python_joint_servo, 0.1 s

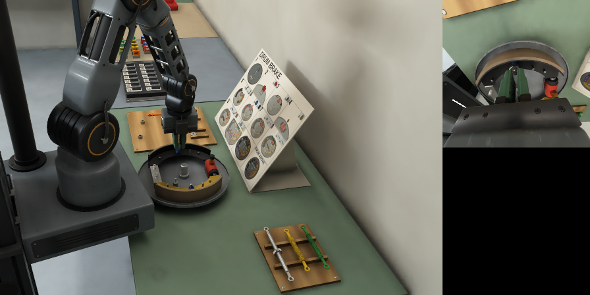R joints -28 21 133 0 26 -51, 345 153 88, 0 0 -100, 98 -19 0, 8. Torso joints 587. Base. Camera -72 -845 807, 41 72 -56, 89 -45 7
arm.servo_j([-0.492, 0.362, 2.329, 0.001, 0.452, -0.887])
arm.gripper.move(0.008)
torso.move(0.587)
base.move(0.000, 0.000, 0.000)

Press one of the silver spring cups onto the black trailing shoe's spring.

arm.servo_j([-0.493, 0.361, 2.330, 0.001, 0.452, -0.887])
arm.gripper.move(0.009)
